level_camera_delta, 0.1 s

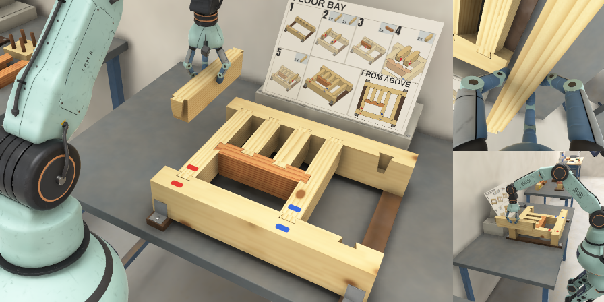R -38 607 1090, 0 100 1, -88 -1 48, 43, tips 0 -41 147, 19 15 144, -18 15 144. Base. Camera 823, 2 62 78, 100 -3 0

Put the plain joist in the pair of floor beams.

R547499456500500499485t500524493i501486498m499484497
